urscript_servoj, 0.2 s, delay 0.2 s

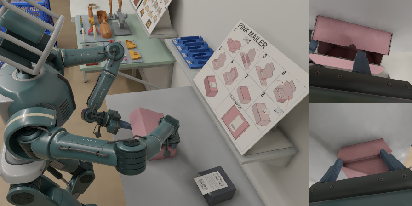R joints 101 34 -119 90 -69 55 -43, 503 -128 84, 1 27 -96, -100 3 0, 100. L joints 97 0 -132 128 24 -99 -38, 395 23 93, 88 -4 -48, 5 100 1, 0. Torso joints 379. Base. Camera 215 -849 981, 24 73 -64, 96 -26 6
servoj([1.7624, 0.5997, -2.0800, 1.5688, -1.1968, 0.9628, -0.7437]) # right
rq_move(24) # right
servoj([1.6954, 0.0024, -2.3085, 2.2309, 0.4251, -1.7348, -0.6710]) # left
rq_move(255) # left
set_torso([0.379])
set_base([0.000, 0.000, 0.0000])

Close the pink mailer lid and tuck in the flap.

servoj([1.7490, 0.5899, -2.0922, 1.5625, -1.2134, 0.9484, -0.7377]) # right
servoj([1.8579, 0.1064, -2.1692, 2.2773, 0.5560, -1.6503, -0.7954]) # left
set_base([0.000, 0.000, 0.0002])
